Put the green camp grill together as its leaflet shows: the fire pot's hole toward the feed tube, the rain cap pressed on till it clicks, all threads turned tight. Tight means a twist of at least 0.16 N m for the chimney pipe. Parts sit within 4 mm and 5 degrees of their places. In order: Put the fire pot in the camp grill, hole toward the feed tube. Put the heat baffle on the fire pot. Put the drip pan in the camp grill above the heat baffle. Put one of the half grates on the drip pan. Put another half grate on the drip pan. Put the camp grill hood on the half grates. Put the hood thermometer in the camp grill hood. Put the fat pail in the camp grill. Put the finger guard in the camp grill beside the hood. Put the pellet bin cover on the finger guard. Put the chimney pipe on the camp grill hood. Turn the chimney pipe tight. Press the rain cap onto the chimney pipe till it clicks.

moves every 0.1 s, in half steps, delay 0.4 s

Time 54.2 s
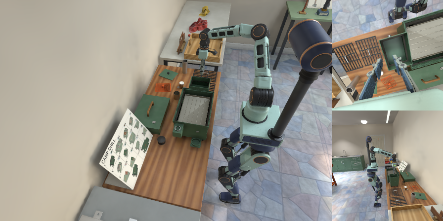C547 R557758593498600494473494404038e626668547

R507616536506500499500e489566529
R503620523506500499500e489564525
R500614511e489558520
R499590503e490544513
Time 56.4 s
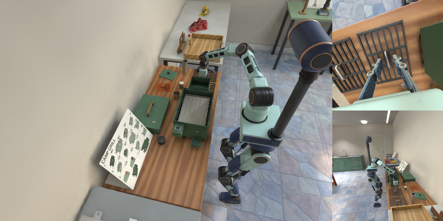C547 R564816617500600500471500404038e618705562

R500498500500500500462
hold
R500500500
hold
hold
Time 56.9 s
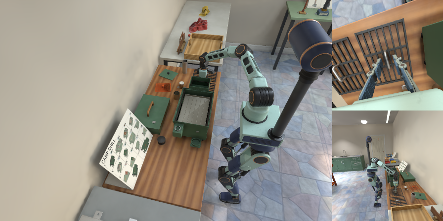C547 R564818617500600500471500404038e617706562

hold
hold
hold
hold
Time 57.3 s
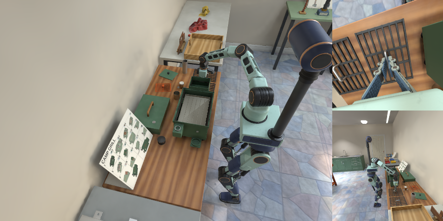C547 R564818617500600500471500404007e617706562

hold
R500474500
R500444500
R499410503e517448488
R499386503e518440486
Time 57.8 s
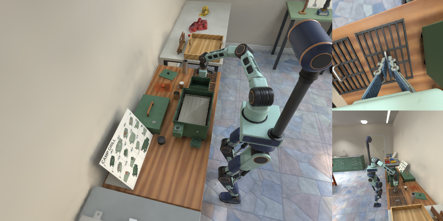C547 R564818617500600500471500404006e617706562

R501374502e513434481
R500368500e510432478
R498370501e507438477
R499374498e503444477
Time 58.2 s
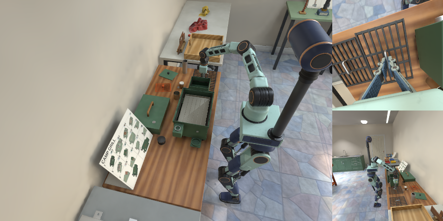C547 R564801617500600500471500404006e620696560

R497376488e503444472
R492378473
R482392445
R477410418
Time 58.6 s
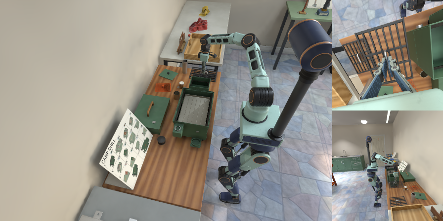C547 R564773617500600500472500404006e622682555

R473434398e515432450
R470454388e513438450
R468472383498498501500e508442448
R467482381e502450451
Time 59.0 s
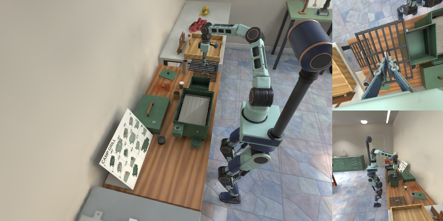C547 R560750606500600501472501404006e624666546

R466492377e496456451
R466498379e489462455
R466506377e485466456
R467510381e482470460
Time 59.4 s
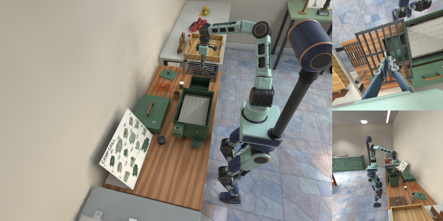C547 R554744580500600501473501404006e626653534

R467514381500498500500e478474464
R465518382
R466522384498498501500
R468528383
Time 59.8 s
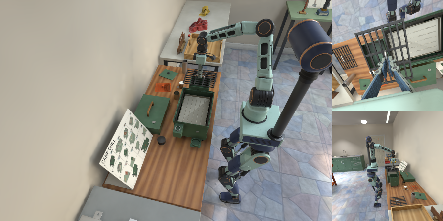C547 R547746553500600501472501404006e623645524

R469532385497498499500e459496485
R468536387e451504493
R469542396498498501500e446508496
R475548408e443510499
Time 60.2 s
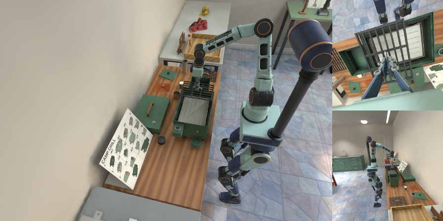C547 R539752527500600501473501404006e616640516

R484548439e450514505
R492542466e463518510
R498524490
R500506500500500500500
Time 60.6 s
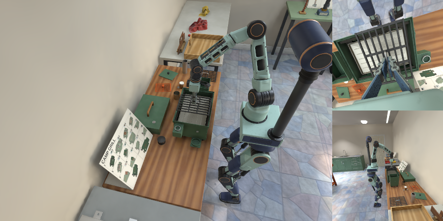C547 R533762505501600501474501403006e604642515

R500496500
hold
hold
hold
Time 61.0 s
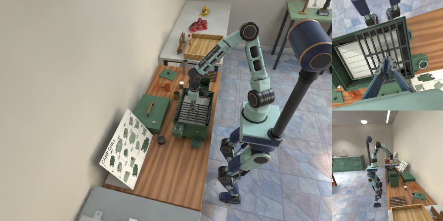C547 R532768500501600500474501403006e599644517

hold
R499506498
R497516499
R497522499
R500520500
R502518499
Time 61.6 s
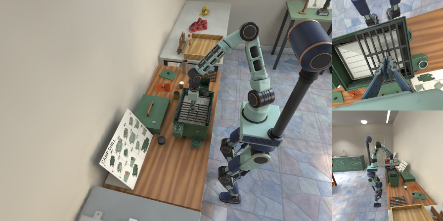C547 R532768500501600501474501403006e598644517

R500516500
R500514500
R500510500
hold
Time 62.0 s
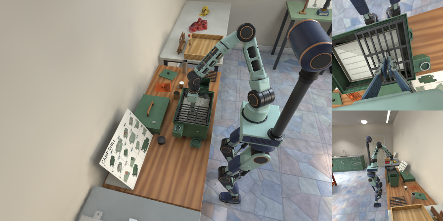C547 R532773500501600501474501403006e594646518

hold
hold
R500496500
hold
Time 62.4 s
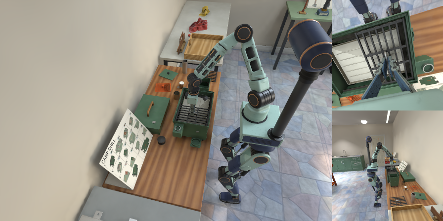C547 R531776500501600501474501403006e593647519

hold
hold
R500502500500500500517
hold
R500504500
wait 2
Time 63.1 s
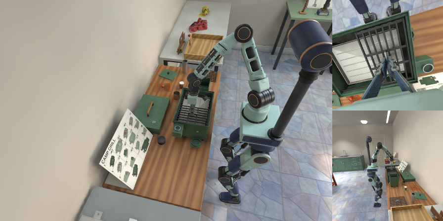C547 R531776500501600501474501403008e593647519

hold
R502476499
R502450504500500500514
R514438527
R527438556e568476492
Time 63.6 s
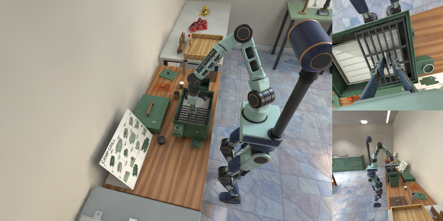C547 R531777500501600501474501403024e592648519

R540450581e574482500
R550462598e574488504
R554472603e567494508
R556476607500500500500e561500510
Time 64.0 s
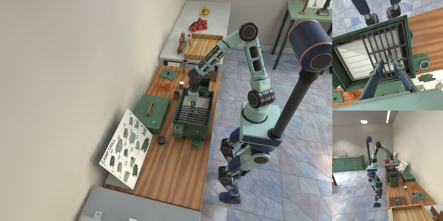C547 R533766504501600501475501403038e603642515

R556482607
R555486605
R557488608
R556490607e543520527
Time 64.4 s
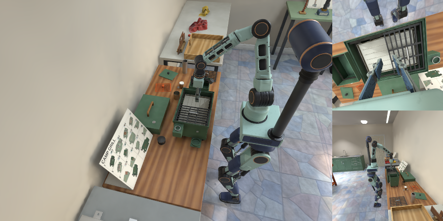C547 R544758525500600501475501403038e619641517

R556494607
R556498607500500500500
R553502601
R552510597e526532539
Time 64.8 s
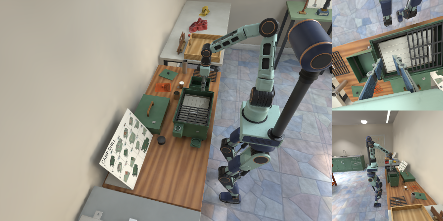C547 R556755548500600500475500403038e629643521

R539520574e518532536
R525528552
R511518526
hold
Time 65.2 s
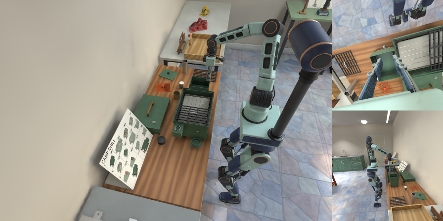C547 R568754571500600499475499403038e636650529

R500500500
hold
hold
B500498500
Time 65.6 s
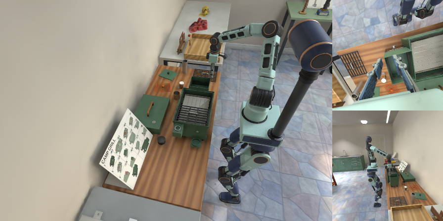C547 R573759581500600500475499403038e637654533

B501494500
B503490500
B504486499
B504482499
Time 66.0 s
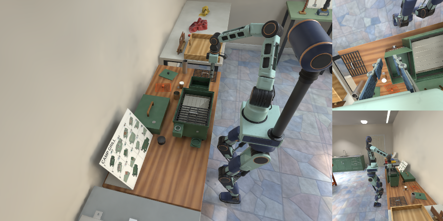C547 R573759581500600500475500403038e637654533

B504479500
B505475500
B507472499
B507470499
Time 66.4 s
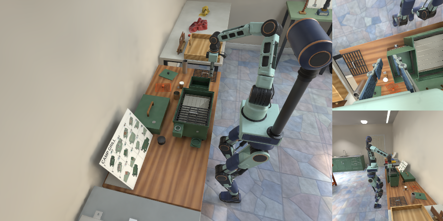C547 R573759586500600500474500403038e637653539

B507468499
B508465499
B509463499
B509462499
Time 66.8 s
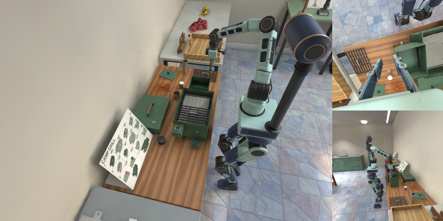C547 R573759598500600500474500403038e638654551

B508462499
B508462499
B509463499
B509463499
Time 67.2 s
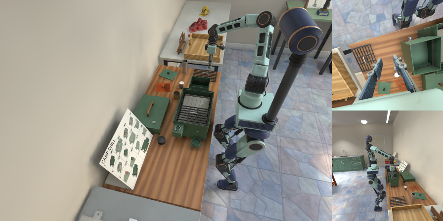C547 R574759614500600500474500403038e638653567

B508465499
B507466499
B507469499
B507472499
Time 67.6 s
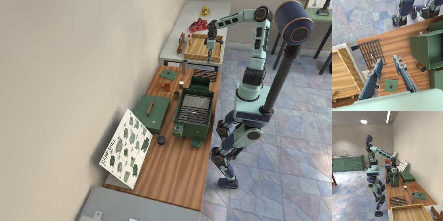C547 R575759631500600500474500404038e639654584

B506474499
B505477500
B504480500
B504484499
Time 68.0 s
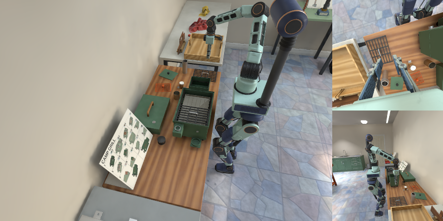C547 R576759646500600500473500404038e640654599

B503488499
B502492500
hold
hold
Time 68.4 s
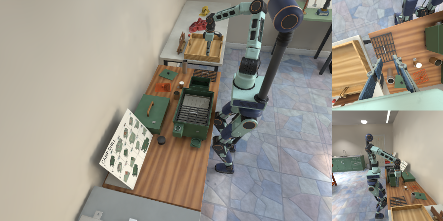C547 R576759656500600500473500404038e640654608

R499524498
R497552499
R497580499
R497598499500498500500e488542542
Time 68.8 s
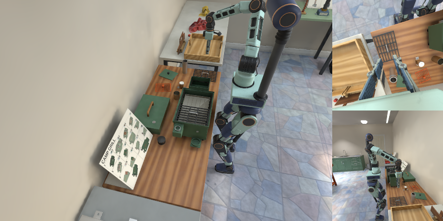C547 R576759659500600500473500404038e640654610

R497612497e487552550
R495616498e480554548
R496612495e476554544
R497602497e476552539
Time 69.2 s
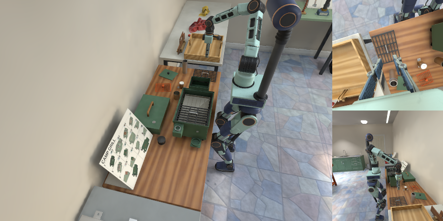C547 R576772659500600500473500404038e638660617

R499580498e480542529
R500556500e485532520
R500530500e491516510
Re496504502
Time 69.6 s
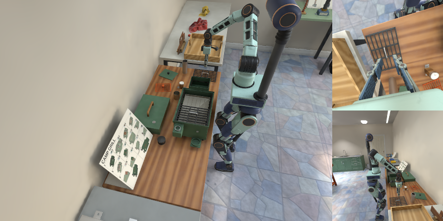C547 R575797658500600499474499403038e633673627

hold
hold
hold
hold
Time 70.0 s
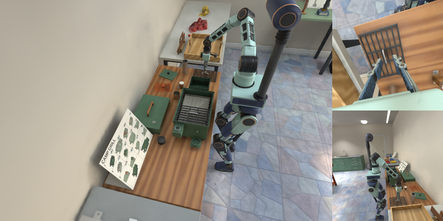C547 R575808658500600500474500403038e631677630

hold
R504510509499498498500
R507522516
R506534513
R502540505
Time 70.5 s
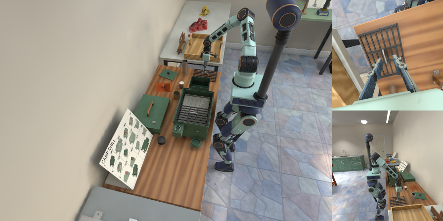C547 R575807658500600500474500404038e631677630

R500536500
R500528500
R500514500
hold
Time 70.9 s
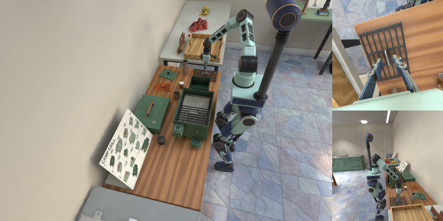C547 R576814661500600499474499403038e630682632

hold
R502500499502500499462
Re504500500
hold
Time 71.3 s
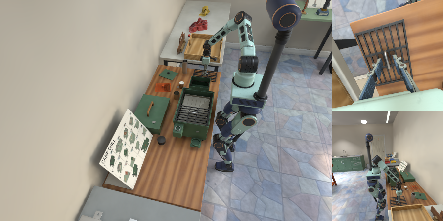C547 R576818661500600499475500403038e629684633

R500500500
hold
hold
hold
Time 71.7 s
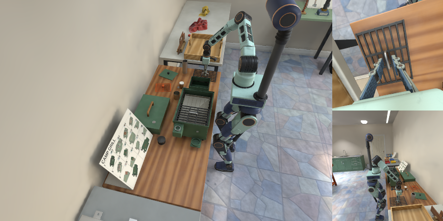C547 R576818661501600500475500403018e629684633

hold
hold
hold
hold
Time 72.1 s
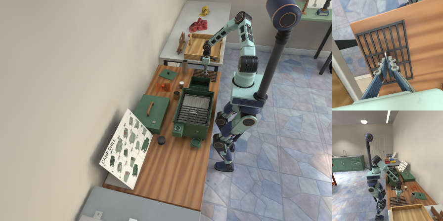C547 R576818661501600500474501403007e629684633

R498474501
R498444501
R497412499
R493392494e524440465
R481386482
R467388464
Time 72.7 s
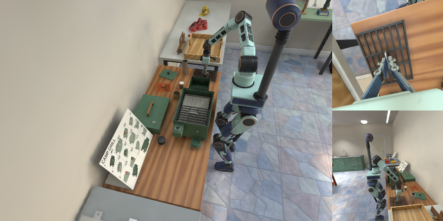C547 R576812661501600500475500403006e630680632

R454398446
R449408435500500500500
R445418424e482450455
R443428416
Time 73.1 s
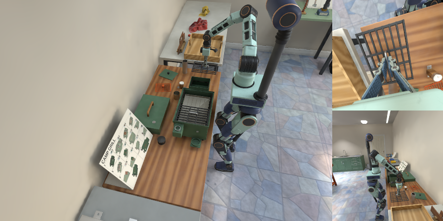C547 R572789656501600500475500403006e633666623

R444436407
R448442403
R450448397e477462453
R453452394e478466455
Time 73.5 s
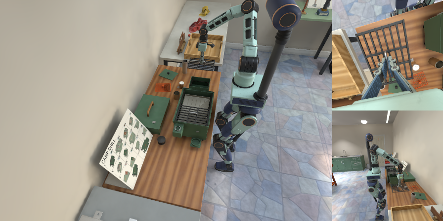C547 R560771640501600501475501403006e628654612

R458458390e476468451
R461464388e477470449
R467470386e478474451
R472474381e478476451
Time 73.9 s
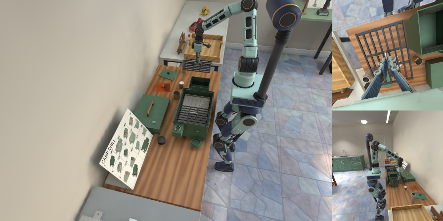C547 R549760617501600501475501403006e622645601

R477478383e478478451
R482484381e479482452
R488492379e478486455
R493498374e476488456
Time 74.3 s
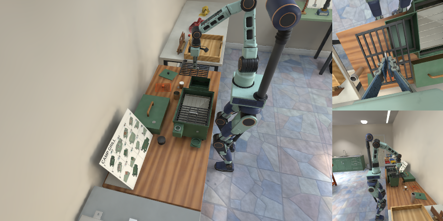C547 R542754592501600501475501403006e617639589

R501508379e472492462
R506518384e467496469
R511536397e457504482
R510550415e445512494
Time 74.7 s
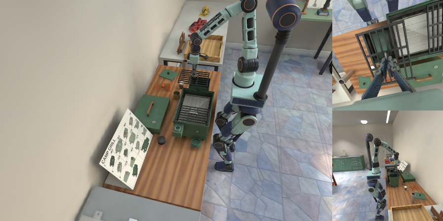C547 R540753565502600501475501403006e611635578

R509554446e444516503
R504546479e456518509
R502526495
R500508500
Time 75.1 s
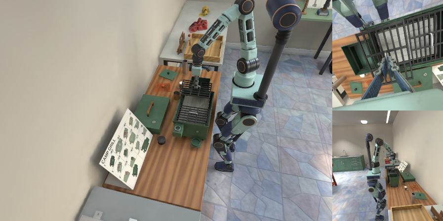C547 R542761542501600501475501403006e601635573

hold
hold
hold
hold
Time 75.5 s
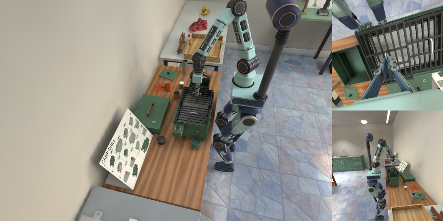C547 R543768539501600500475500403006e595638575

hold
R502508499502500499500
R504518498
R502524499
R500522500
R500520500
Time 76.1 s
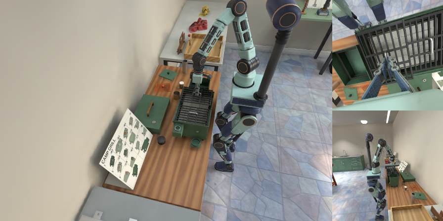C547 R543768539501600501475501403006e594638575

R500518500
R500514500
R500510500
R500504500
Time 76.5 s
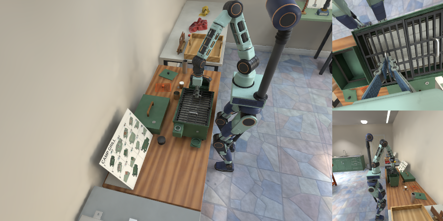C547 R543774539502600501475501403006e589640575

hold
hold
R502504499500500500517
hold
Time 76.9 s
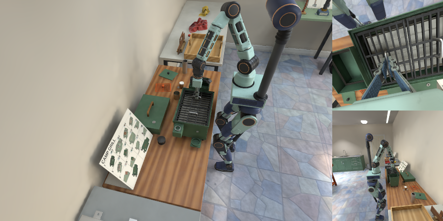C547 R543776539501600501475501403006e587641576

R500502500
hold
hold
hold
hold
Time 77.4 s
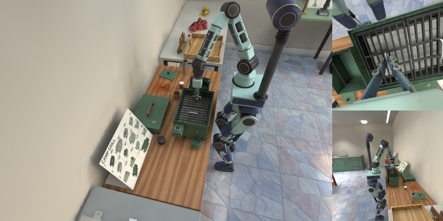C547 R543777539502600501475501403024e587641576

hold
R500476500
R496452500500502500528
R476444500500518500500e531486495
R452452499500534500500e505498498
R428470501500544500500e472512501
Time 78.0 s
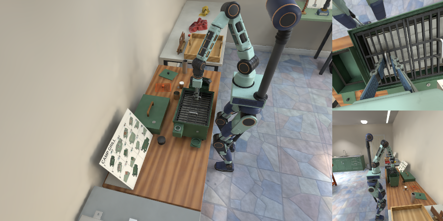C547 R543775539502600501475501403024e589640575

R412486499500548500500e448524506
R403496499500546500500e436532504
R403500499501544502500e434536499
R404504501501546502500
